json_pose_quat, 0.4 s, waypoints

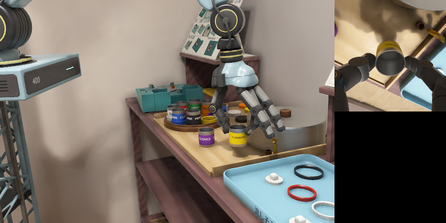R 693 19 97, 6 -3 -100, 87 -49 7, 41, tips 0 -34 175, 30 105 171, 0 31 178, -30 105 171. Camera 700 -925 402, -20 95 -26, 98 18 -7
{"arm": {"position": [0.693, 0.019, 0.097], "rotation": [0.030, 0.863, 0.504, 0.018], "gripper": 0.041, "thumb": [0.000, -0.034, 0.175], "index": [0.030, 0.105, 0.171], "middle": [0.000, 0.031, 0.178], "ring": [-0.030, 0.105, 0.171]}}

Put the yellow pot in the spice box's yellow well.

{"arm": {"position": [0.664, 0.104, 0.129], "rotation": [0.031, 0.869, 0.494, 0.019], "gripper": 0.026, "thumb": [0.000, -0.022, 0.172], "index": [0.030, 0.098, 0.175], "middle": [0.000, 0.013, 0.173], "ring": [-0.030, 0.098, 0.176]}}
